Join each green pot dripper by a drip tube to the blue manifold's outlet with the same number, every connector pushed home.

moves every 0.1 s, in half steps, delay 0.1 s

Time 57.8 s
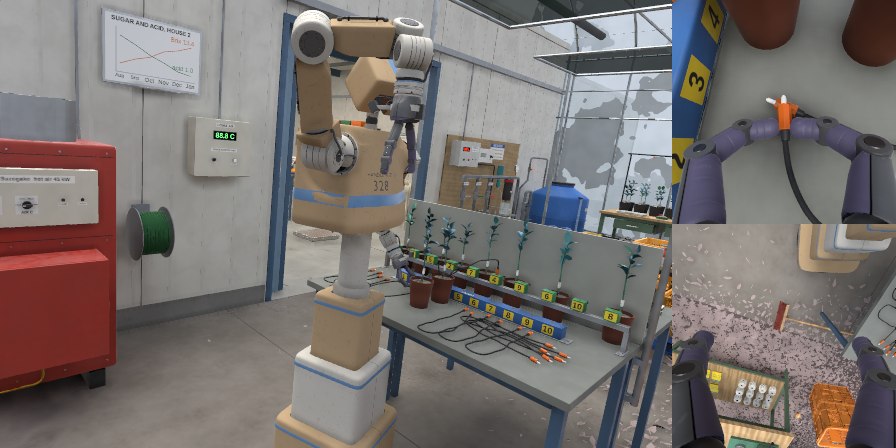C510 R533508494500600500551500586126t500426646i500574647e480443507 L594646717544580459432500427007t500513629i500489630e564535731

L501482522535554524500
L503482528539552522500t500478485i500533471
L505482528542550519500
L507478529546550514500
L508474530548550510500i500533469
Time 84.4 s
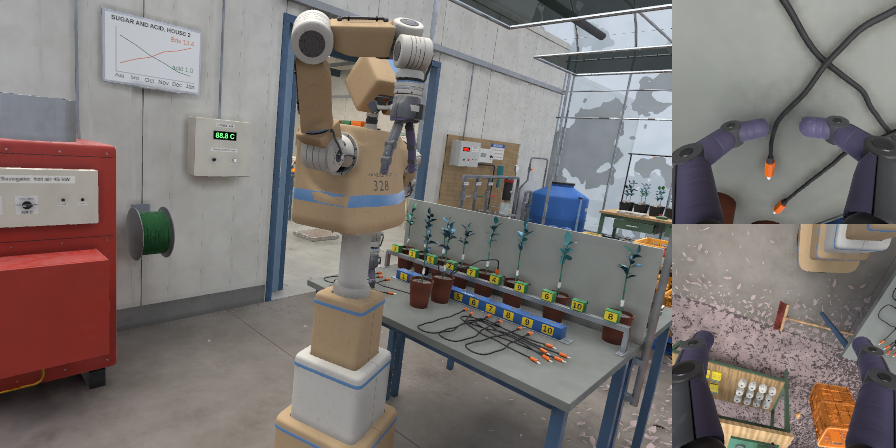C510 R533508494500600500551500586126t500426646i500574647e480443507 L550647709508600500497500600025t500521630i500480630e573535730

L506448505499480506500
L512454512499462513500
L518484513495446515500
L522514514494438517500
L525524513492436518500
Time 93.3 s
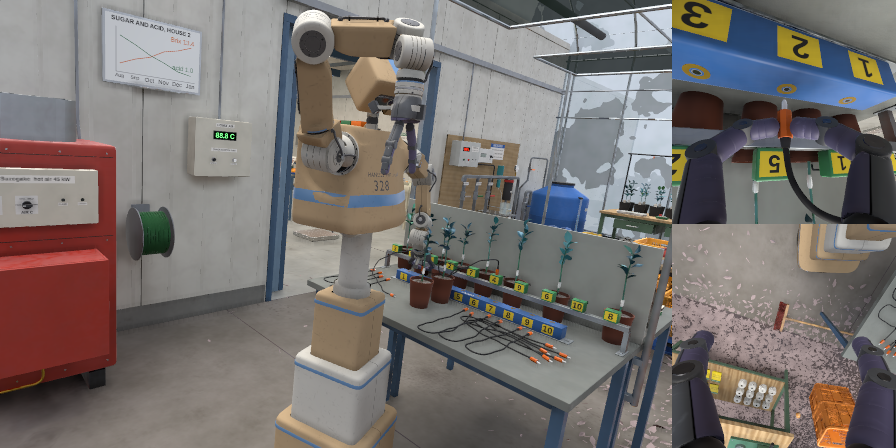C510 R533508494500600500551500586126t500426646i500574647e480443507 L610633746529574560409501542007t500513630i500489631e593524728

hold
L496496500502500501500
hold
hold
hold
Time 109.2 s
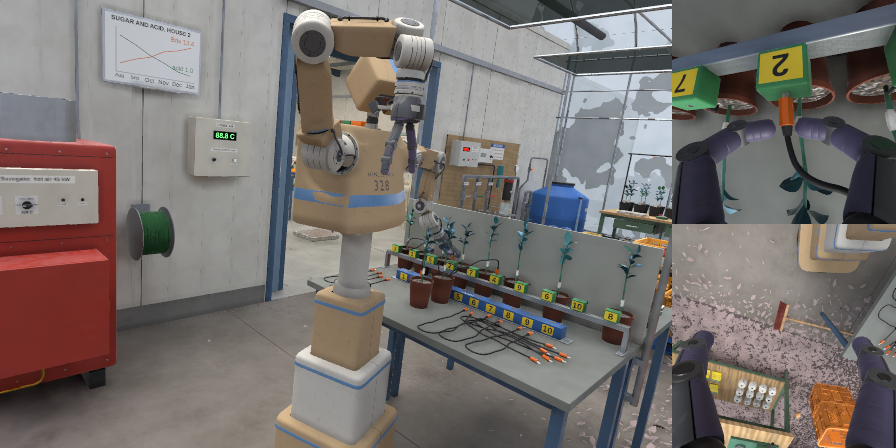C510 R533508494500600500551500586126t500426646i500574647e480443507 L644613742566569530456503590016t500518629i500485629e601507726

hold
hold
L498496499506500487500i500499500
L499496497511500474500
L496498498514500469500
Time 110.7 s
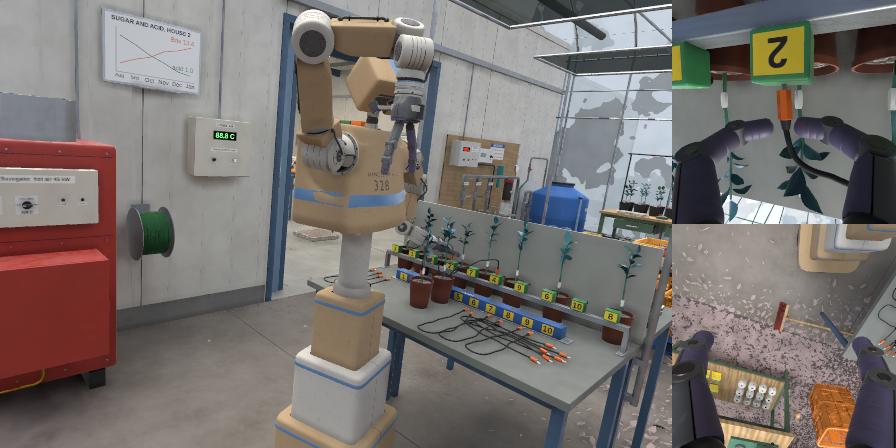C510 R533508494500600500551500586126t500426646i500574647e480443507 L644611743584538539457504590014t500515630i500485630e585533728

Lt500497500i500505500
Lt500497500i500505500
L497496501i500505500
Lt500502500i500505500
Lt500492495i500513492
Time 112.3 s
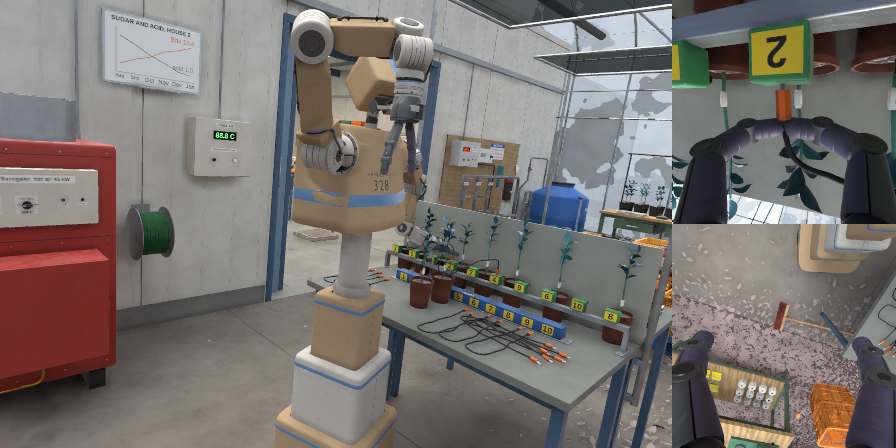C510 R533508494500600500551500586126t500426646i500574647e480443507 L644611743585537539457504590000t500509629i500492630e585534728

L494528499
L494528499
hold
hold
hold
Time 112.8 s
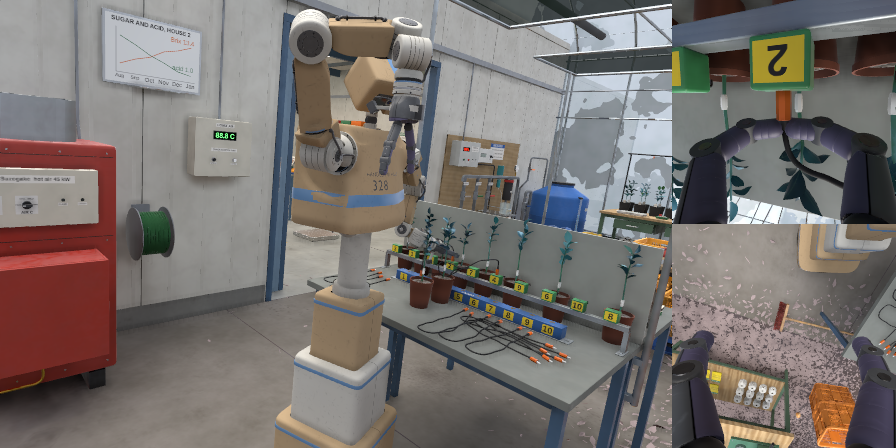C510 R532508493500600500552500586126t500426646i500574647e480443507 L644613743585536539457504590000t500509628i500492630e584535727

L497508501t500480485i500531473
L497494501t500488491i500521484
L490486498t500503498i500501496
L477480492t500511501i500489500
L467476485t500512501i500486500
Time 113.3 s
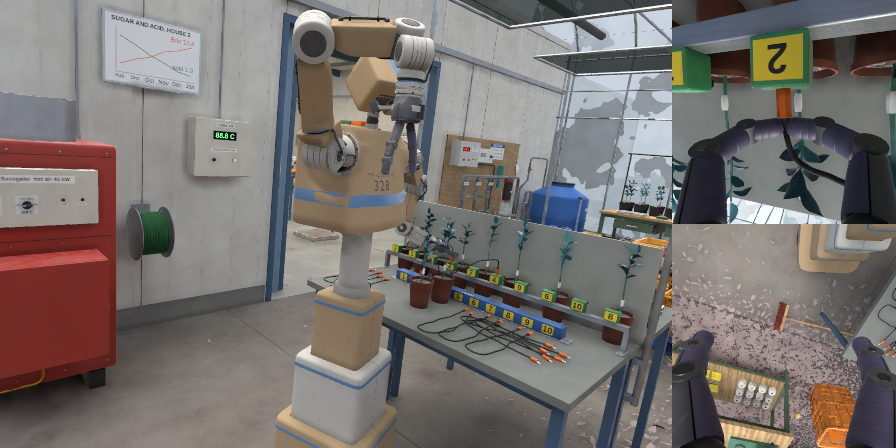C510 R534508494500600500551500586126t500426646i500574647e480443507 L643612742584538539457503590003t500511628i500491630e585533728

L457478479500500500500i500487502e464500512
L443478481498506505500t500503501i500494501e447480525
L418476487494520519500e460444530
L406490489491534531500i500501500e493426525
L411514493488544541500e535432509
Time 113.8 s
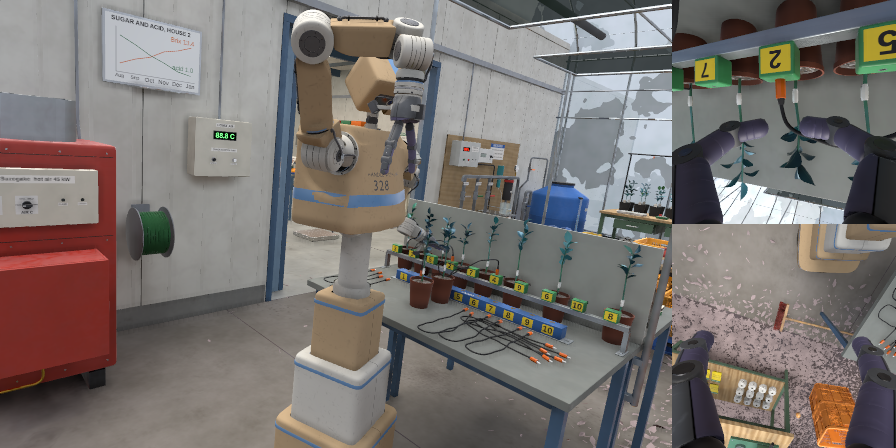C510 R533508494500600500551500586126t500426646i500574647e480443507 L627607738583548529465502594025t500521630i500479630e577527732

L417530495490548548500e553454495
L413536494494550552500e551466490
L411538489499550550500e538482489
L405538482505552548500e534486489
L405536477510554546500e529488489
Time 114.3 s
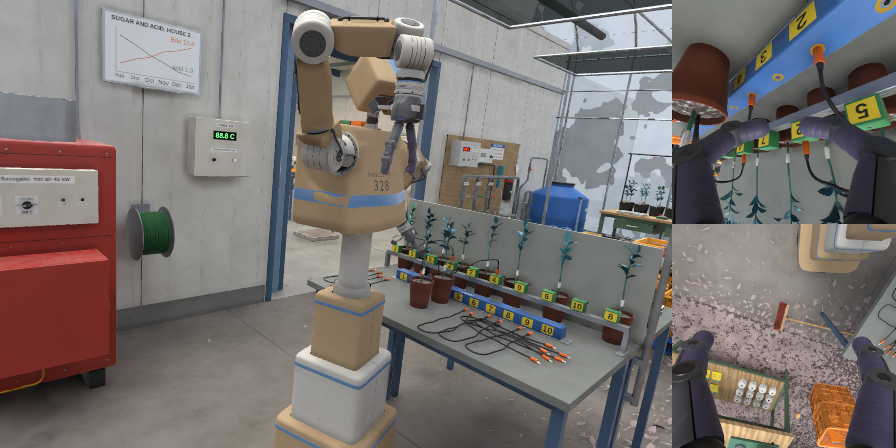C510 R533508494500600500551500586126t500426646i500574647e480443507 L603617734558581493509502600024t500521630i500480630e587515732

L410538475513556545500e530486487
L427538483516554542500
L441538491521554540500
L450536499527556538500
L460532506528558535500
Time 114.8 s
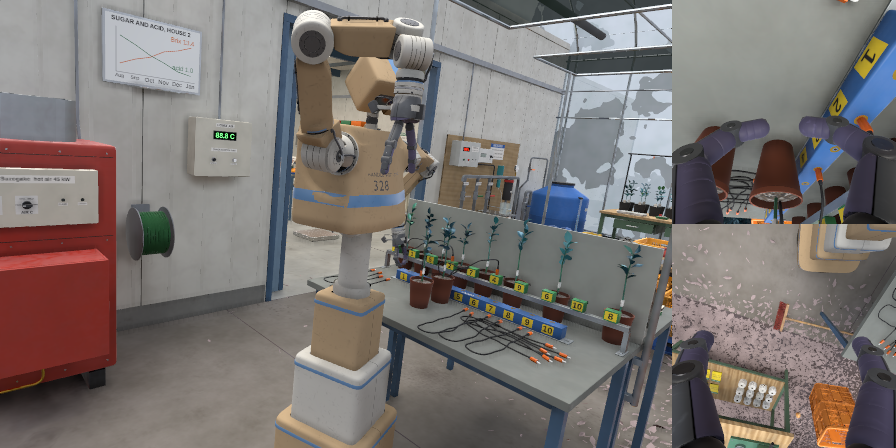C510 R533508494500600500551500586126t500426646i500574647e480443507 L582628729517598488556500583024t500521630i500480630e594512730

L466526511532558532500
L469518515533558528500
L474510519534560522500
L476504520537560516500
L478500519538558513500
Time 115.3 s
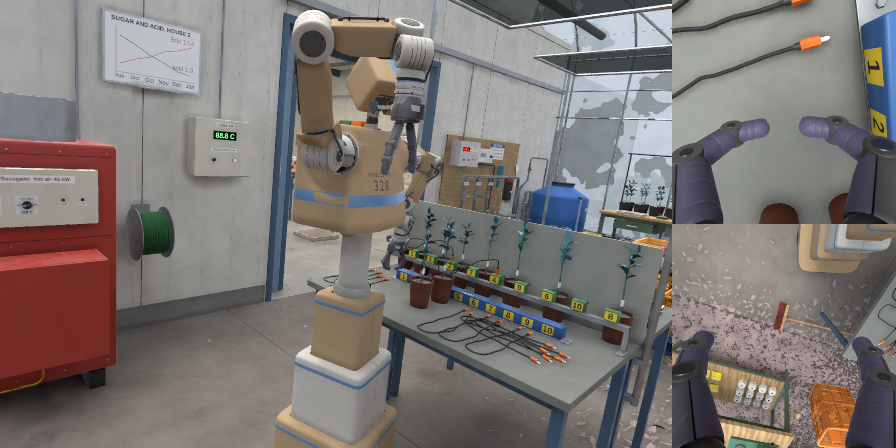C510 R533508494500600500551500586126t500426646i500574647e480443507 L572634733493599516591500542024t500521630i500480630e597512728

L481498518542558510500
L486500518545556507500
L491504516551550503500
L497506512551540499500
L502504505546528494500
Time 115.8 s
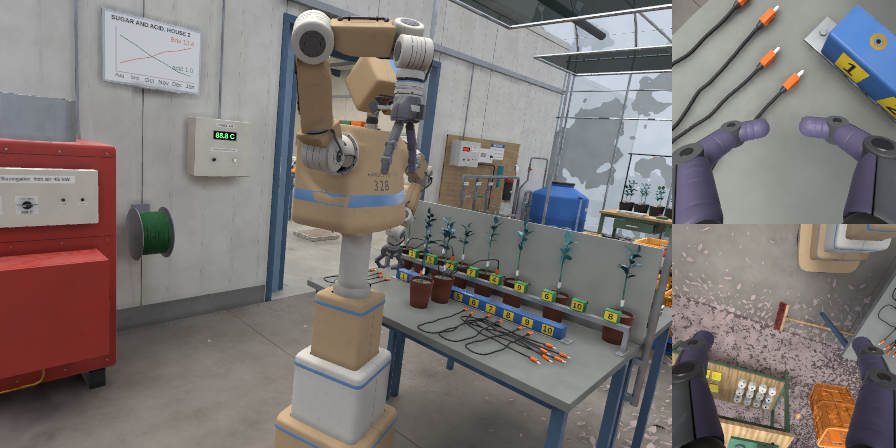C510 R533508494500600500551500586126t500426646i500574647e480443507 L569635739503583556600501492024t500521630i500480630e590524729

L504500502532516492500
L501498503515506496500
hold
hold
hold
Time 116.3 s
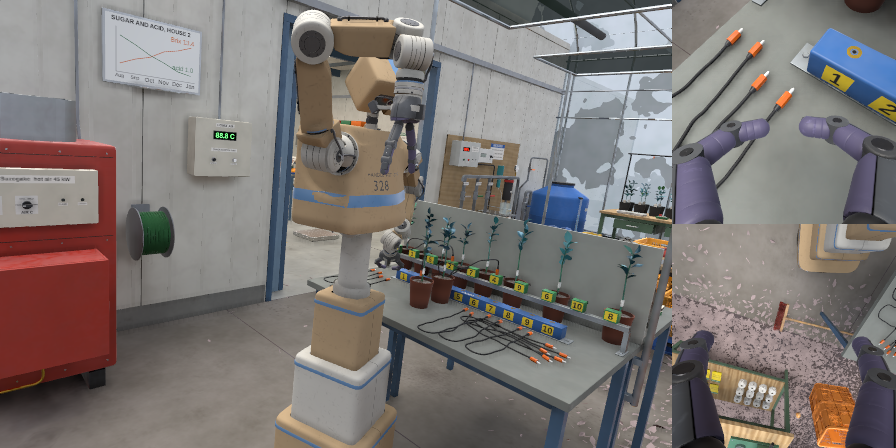C510 R533508494500600500551500586126t500426646i500574647e480443507 L570635740512571569598501482024t500521630i500480630e582536727

L495510511505510498500
L496522524512522497500
L503532537516530494500
L504538541516532494500
L503540538515532496500
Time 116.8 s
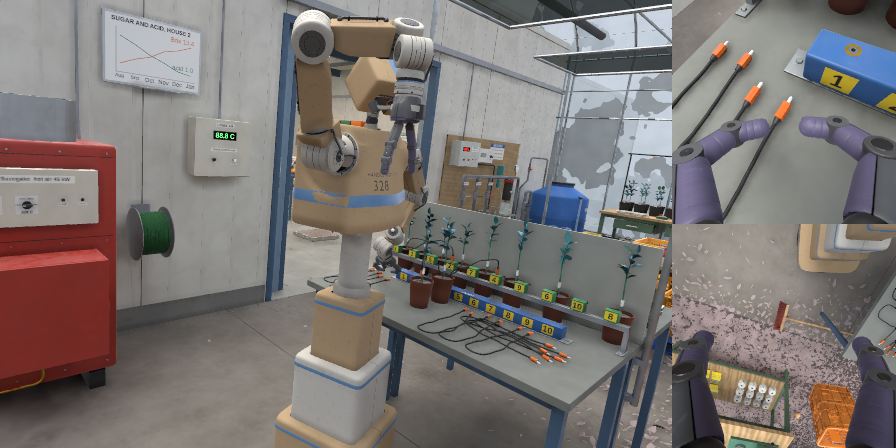C510 R533508494500600500551500586126t500426646i500574647e480443507 L571641746526564572594500466024t500521630i500480630e587544721

L500540535513528495500
L500538524507518494500
L499532513
L496524505
L496516500
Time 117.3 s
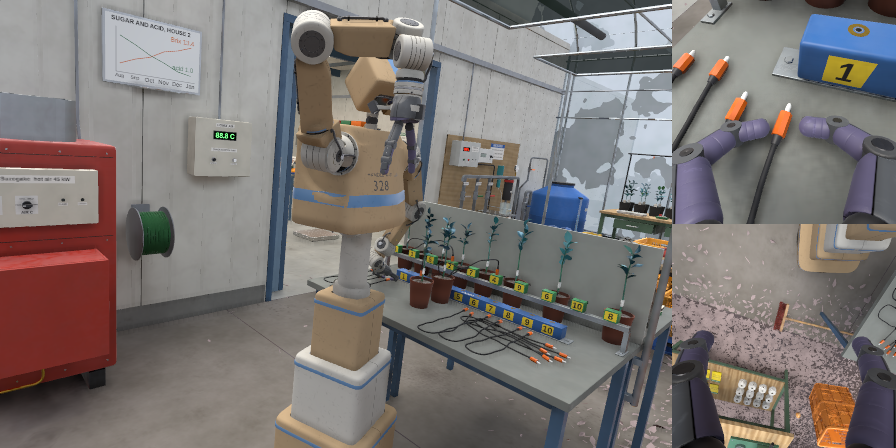C510 R533508494500600500551500586126t500426646i500574647e480443507 L573651753541557571587499450024t500521630i500480630e582558711

L497508501
hold
L496500500
hold
Lt500496500i500504500
hold
Lt500496500i500504500
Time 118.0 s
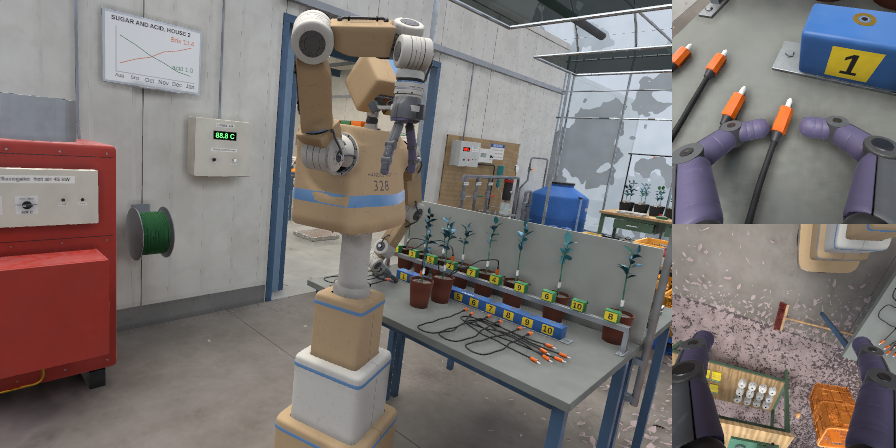C510 R533508494500600500551500586126t500426646i500574647e480443507 L572653753541557571587499450023t500521630i500481630e581560709

Lt500497500i500505500
Lt500497500
Li500505500
Lt500497500i500505500
Lt500501500i500501500
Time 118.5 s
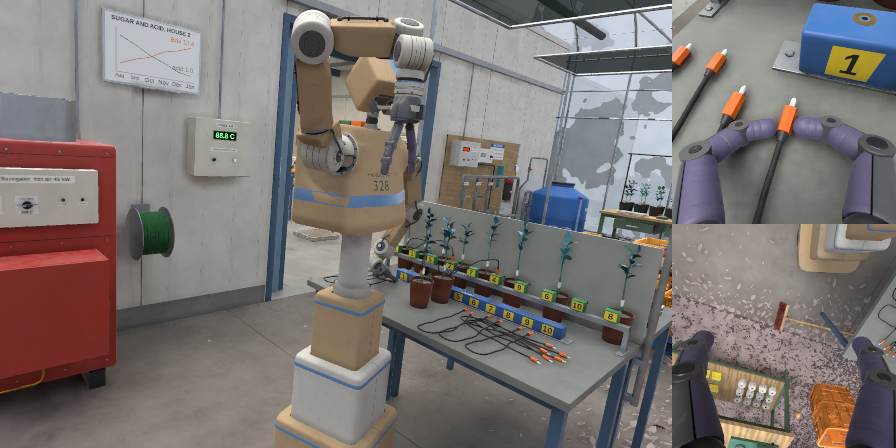C510 R533508494500600500551500586126t500426646i500574647e480443507 L572653753541557571587499450013t500516630i500487630e581560709

Lt500493496i500511493
Lt500485490i500523483
Lt500478484i500530474
L497492501i500528477
L497484503t500477483i500530476
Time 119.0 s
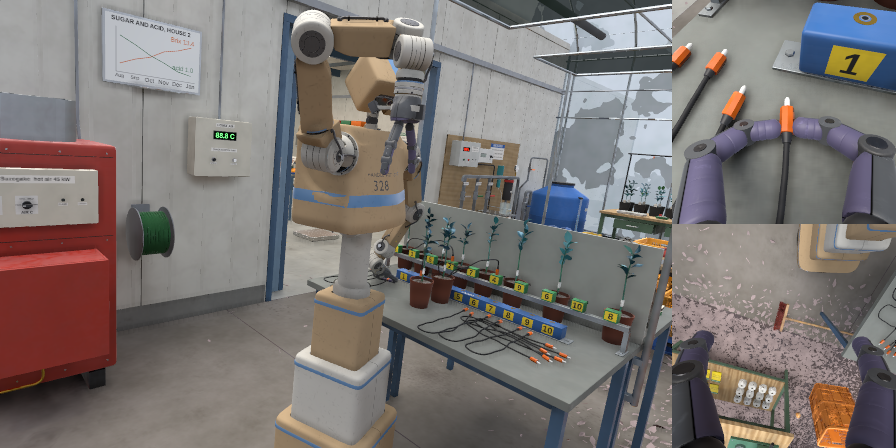C510 R533508494500600500551500586126t500426646i500574647e480443507 L572653753541557571587500450008t500515629i500490628e581560709

L501472507t500480486i500527480
L503464508t500483488i500524484
L502474505t500487491i500519488
Lt500489493i500515491
hold
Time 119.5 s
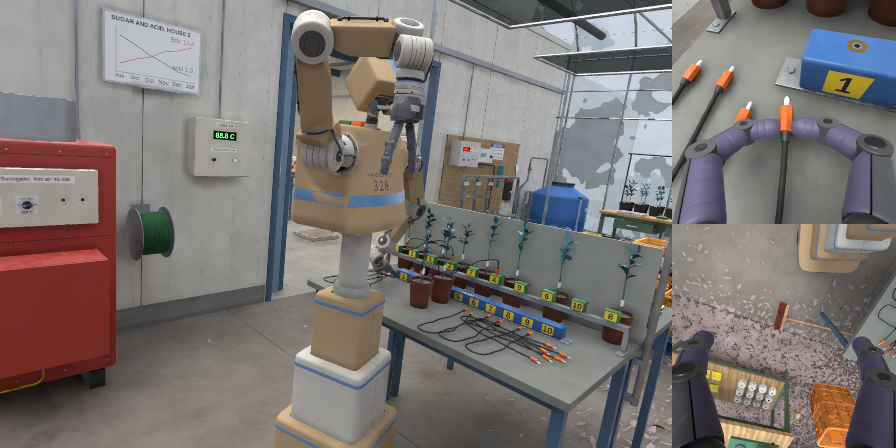C510 R533508494500600500551500586126t500426646i500574647e480443507 L573647754541558571587500450007t500514630i500490630e585555712

hold
L490484498495484502500
L483472494487468505500
L478476490479452508500t500488492i500517490
L476484489470442508500t500485490i500520487
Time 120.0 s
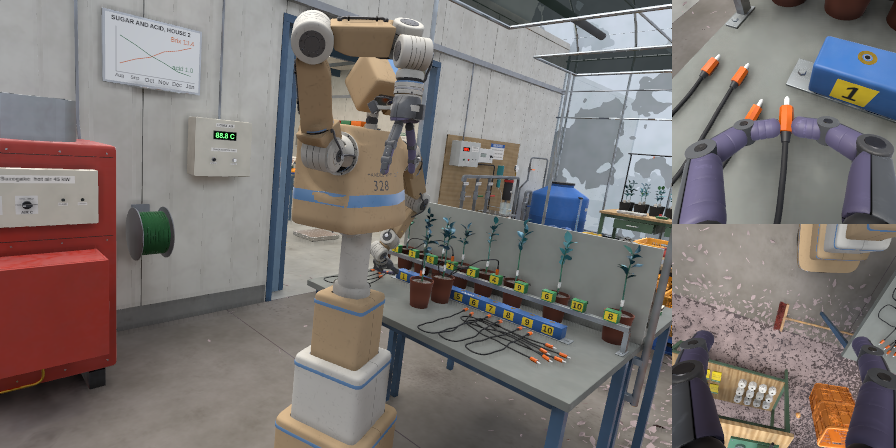C510 R533508494500600500551500586126t500426646i500574647e480443507 L570643753527563573594499465007t500514630i500490630e587550717

L481488489464440506500t500483488i500523484
L483490488461438504500t500481486i500526481
L487492490458438501500t500480484i500528477
L491490491456440496500t500478482i500531474
L499490493457442489500
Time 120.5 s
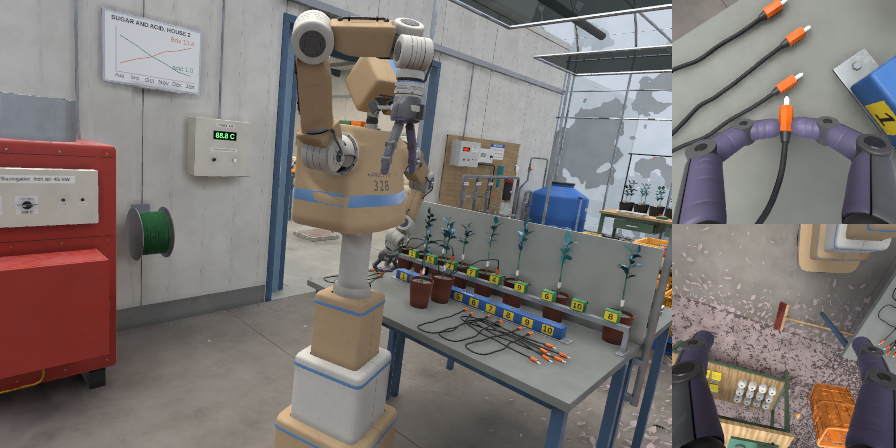C510 R533508494500600500551500586126t500426646i500574647e480443507 L565642750490586551598500520007t500514630i500490630e592530726

L504488495456442485500t500476481i500532473
L510486498458442481500
L515486500460442478500
L519484506465440476500
L526480510468440473500
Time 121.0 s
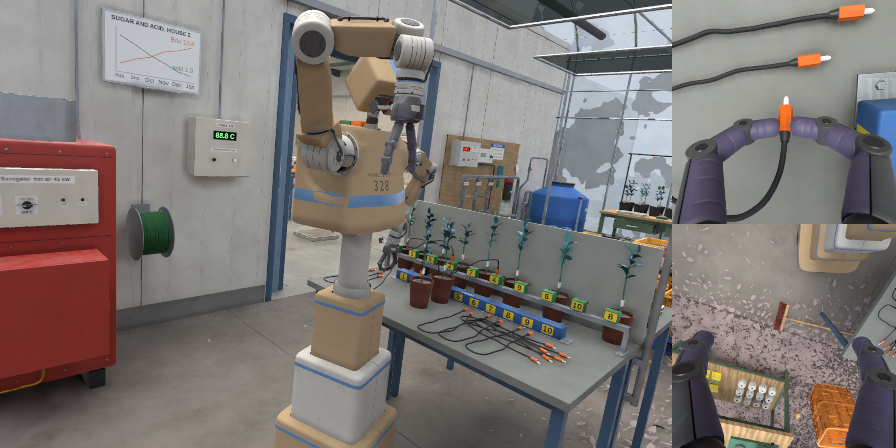C510 R533508494500600500551500586126t500426646i500574647e480443507 L568640748489599509574502568007t500513631i500489630e593518729

L532476517471442467500
L538474519475442463500
L544470524479442460500
L552470530480446456500
L562474532483448451500
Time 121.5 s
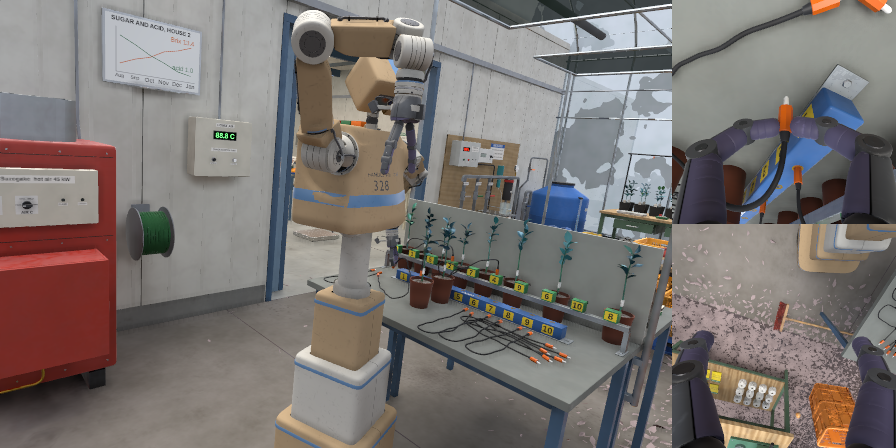C510 R533508494500600500551500586126t500426646i500574647e480443507 L580634753522597488530505595007t500513631i500489630e584522732

L566482529488452449500
L559494520493462451500
L547504508497474457500
L526504501501486474500
L507500499
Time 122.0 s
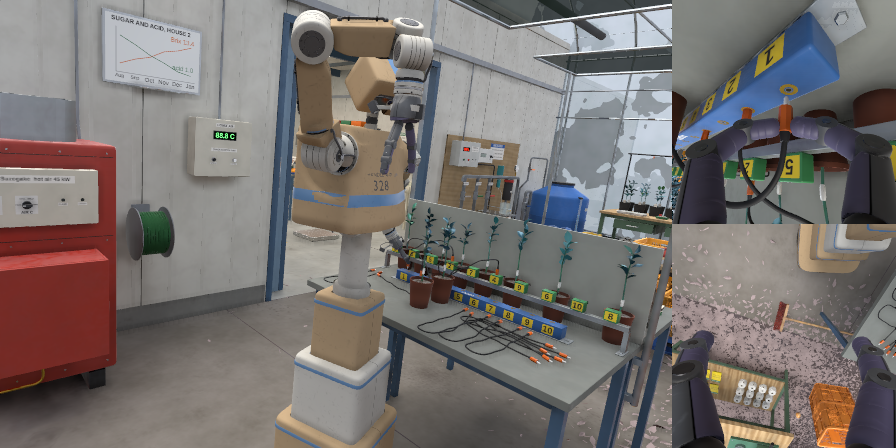C510 R533508494500600500551500586126t500426646i500574647e480443507 L597632758561579494499508600007t500513631i500489630e566534732

Lt500479483i500530477
Lt500482486i500525482
Lt500485489i500521487
L498498499t500488491i500517490
L500504500
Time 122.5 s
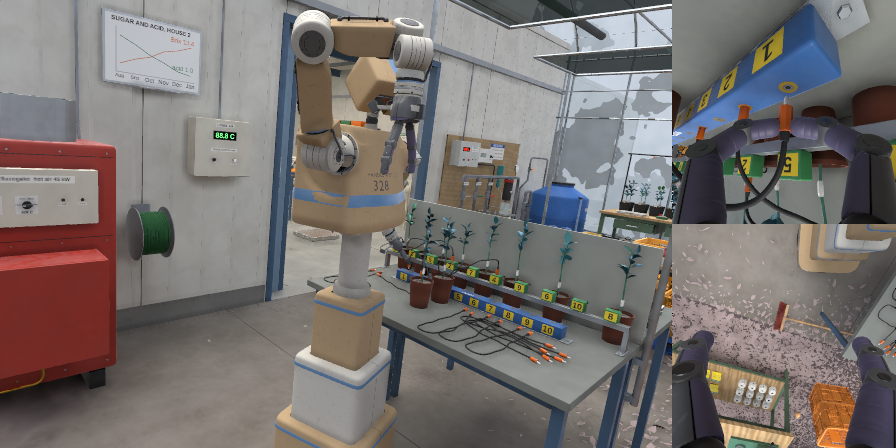C510 R533508494500600500551500586126t500426646i500574647e480443507 L597632758563578496498507600007t500513631i500490631e564536731

L500508500
L499508502
L500504500
L498504499
L498504499
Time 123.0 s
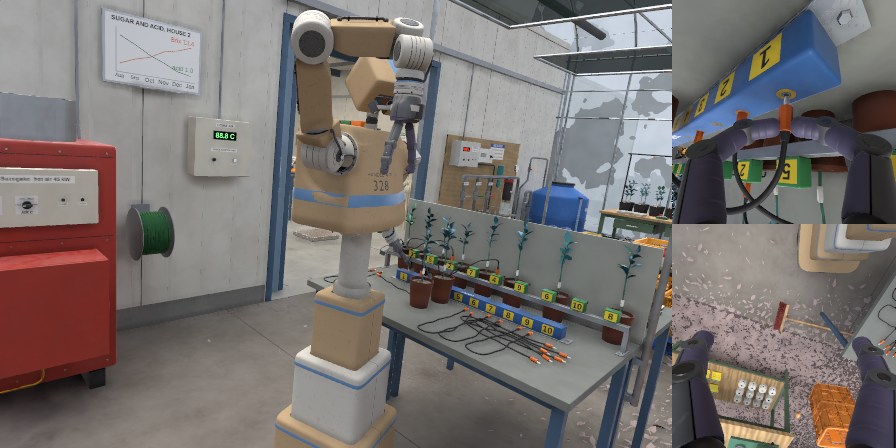C510 R533508494500600500551500586126t500426646i500574647e480443507 L597634759563578495498507600007t500513630i500490631e562538730

L498504499
L498504499
hold
L498502499t500486490i500521487
Lt500483488i500524484
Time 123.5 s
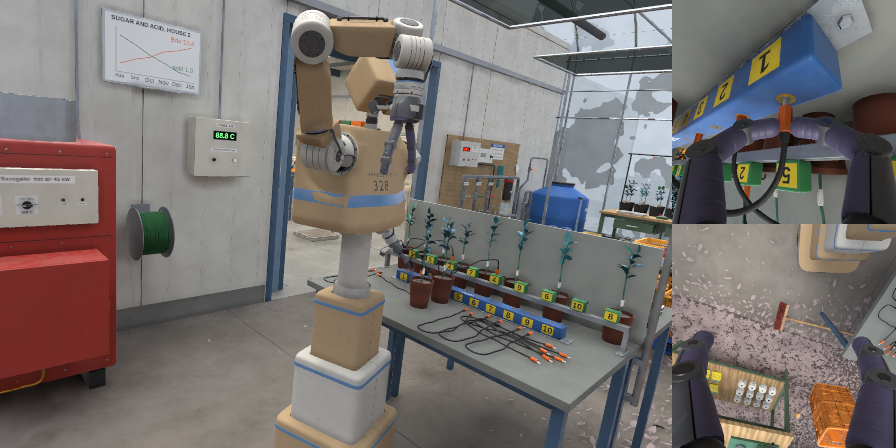C510 R533508494500600500551500586126t500426646i500574647e480443507 L597635759563578496498507600007t500513630i500489631e561540729

Lt500481486i500527480
Lt500479483i500531475
L498508499t500477481i500533472
L499516497
L499522497i500533471
L501526498499500502500
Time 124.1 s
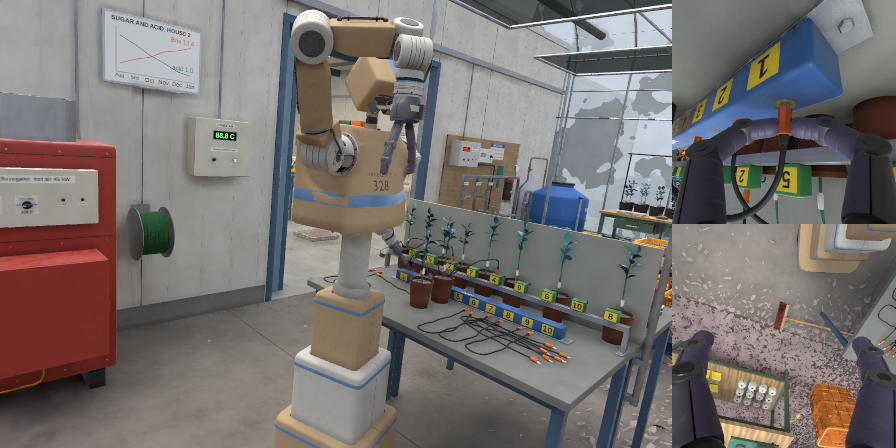C510 R533508494500600500551500586126t500426646i500574647e480443507 L598637759563578496499507600007t500512629i500489631e559542727

L502526496
L502522496
L501518498t500478484i500534470
L502516496
hold
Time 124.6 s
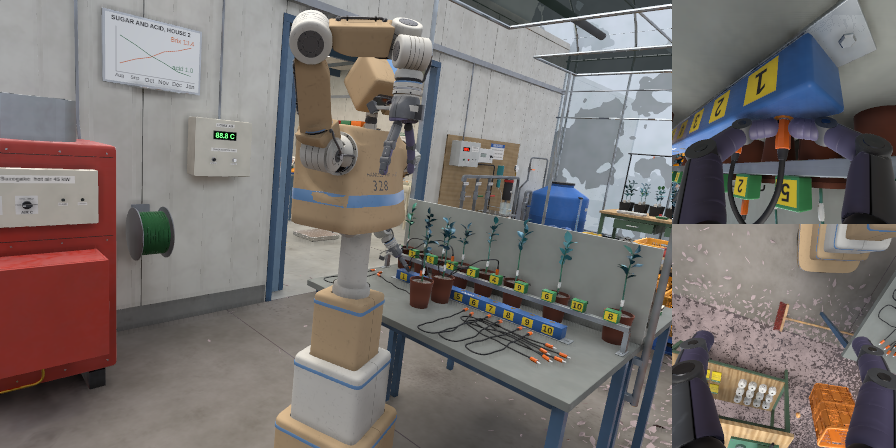C510 R532508493500600500551500586126t500426646i500574647e480443507 L597640759563578495499507600007t500512629i500488631e554551721

hold
hold
L501504498t500483489i500528479
L500500500t500494497i500512495
L499498502t500501500i500499500e506486511
L499496502499498497500t500503500i500497500
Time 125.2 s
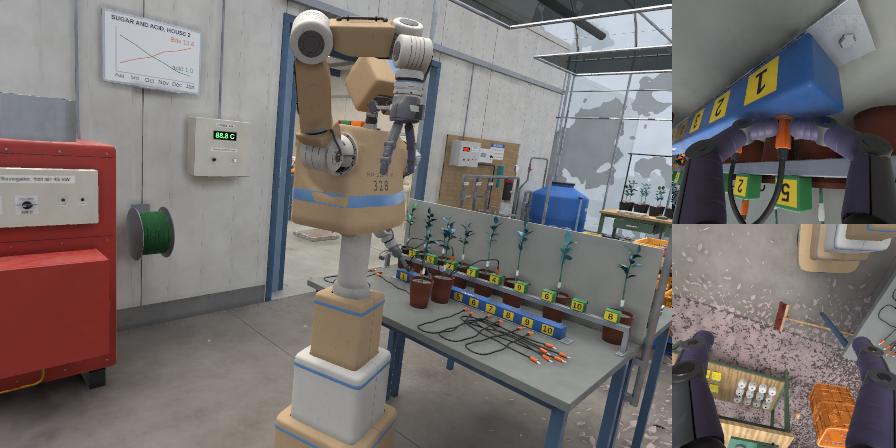C510 R533508493500600500551500586126t500426646i500574647e480443507 L597640759562578495499507600007t500512629i500489632e554550722

L502490501501488487500t500506500i500495500
L503484499502480477500t500507500i500494499
L503478497502476470500t500503501i500495499
L502478496504474471500i500497499
L501478498506474472500i500500499
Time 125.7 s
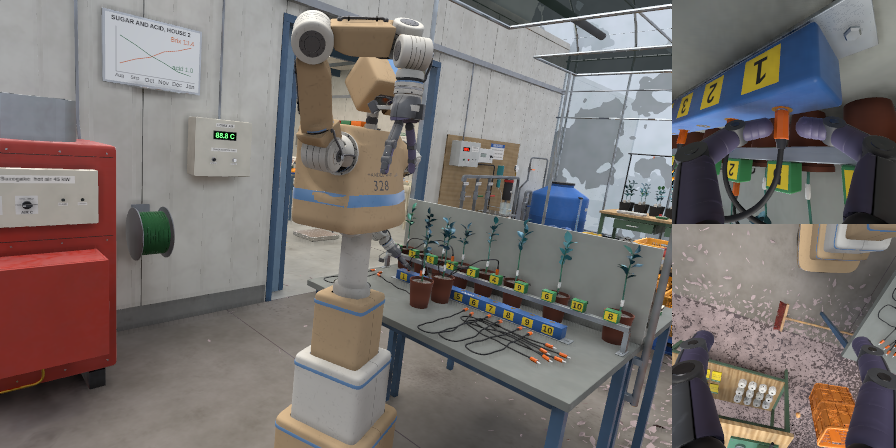C510 R533508494500600500551500586126t500426646i500574647e480443507 L598638760573568505487507599020t500519629i500482631e552549722

L501480498509474471500i500501500
L502488496509476471500
L501494498510478474500
L498498499506486483500
L499498497
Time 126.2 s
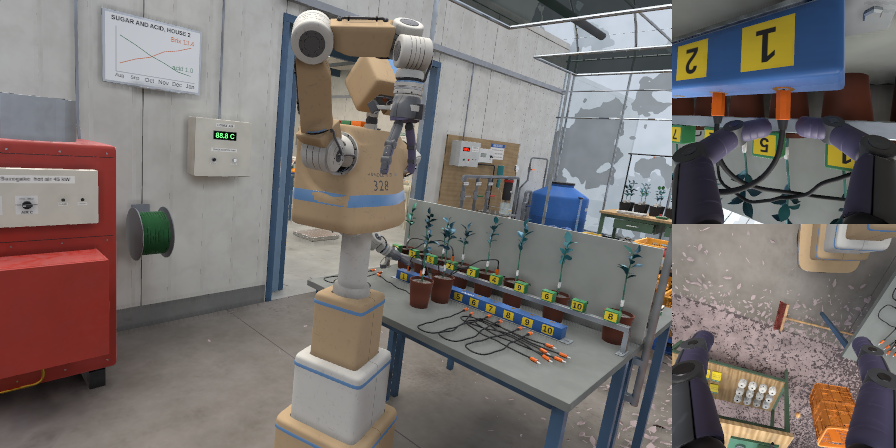C510 R533508494500600500551500586126t500426646i500574647e480443507 L599634760584547527466506594019t500518630i500482631e546556715

L499498497501498498500
hold
hold
Lt500495500i500505500
hold
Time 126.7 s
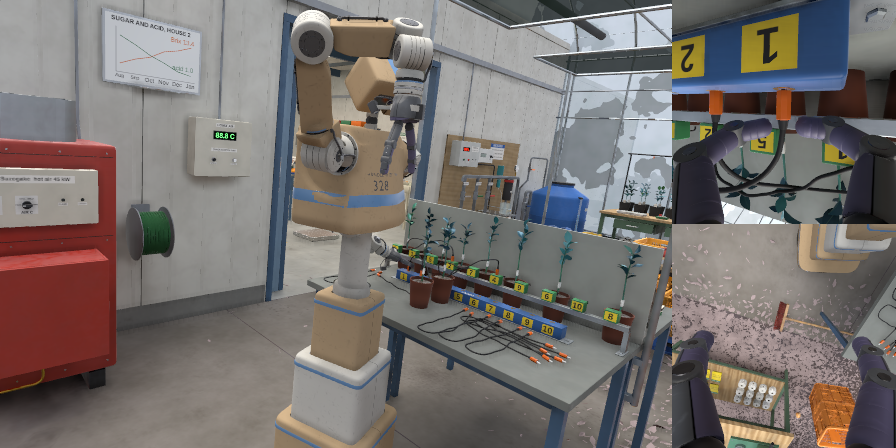C510 R533508494500600500551500586126t500426646i500574647e480443507 L599634760585544530464506593019t500518630i500482631e545559712

Li500505500
Lt500497500i500505500
Lt500497500i500505500
Lt500497500i500505500
Lt500496500i500500499
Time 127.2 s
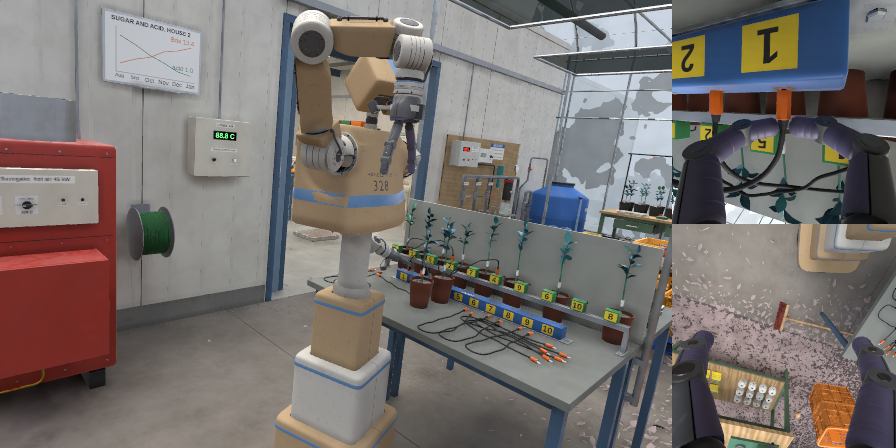C510 R533508494500600500551500586126t500426646i500574647e480443507 L599634760585544530464506593006t500512630i500489631e545559712

Lt500496497i500508496
Lt500488491i500521486
Lt500481484i500531474
Lt500478481i500533470
Lt500481485i500529476
